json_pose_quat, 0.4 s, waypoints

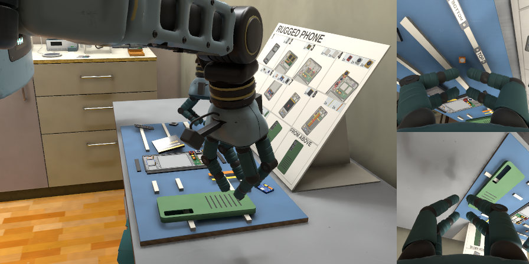R 448 -291 116, 17 10 -98, -50 87 0, 12, tips 18 -14 131, 19 14 131, -19 14 131, -19 -14 131. L 504 135 37, -10 -16 -98, 85 -53 0, 10, tips 19 13 109, 19 -13 109, -19 -13 109, -19 13 109. Base. Camera 264 -749 384, 23 90 -36, 97 -24 2
{"right": {"position": [0.448, -0.291, 0.116], "rotation": [0.095, -0.257, 0.961, 0.026], "gripper": 0.012, "thumb": [0.018, -0.014, 0.131], "index": [0.019, 0.014, 0.131], "middle": [-0.019, 0.014, 0.131], "ring": [-0.019, -0.014, 0.131]}, "left": {"position": [0.504, 0.135, 0.037], "rotation": [0.048, 0.870, 0.484, -0.084], "gripper": 0.010, "thumb": [0.019, 0.013, 0.109], "index": [0.019, -0.013, 0.109], "middle": [-0.019, -0.013, 0.109], "ring": [-0.019, 0.013, 0.109]}, "base": [0.000, 0.000, 0.000]}

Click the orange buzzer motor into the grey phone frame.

{"right": {"position": [0.448, -0.291, 0.115], "gripper": 0.011, "thumb": [0.018, -0.013, 0.132], "index": [0.019, 0.013, 0.131]}, "left": {"position": [0.503, 0.137, 0.009], "rotation": [0.047, 0.870, 0.484, -0.084], "middle": [-0.019, -0.013, 0.108], "ring": [-0.019, 0.013, 0.108]}}
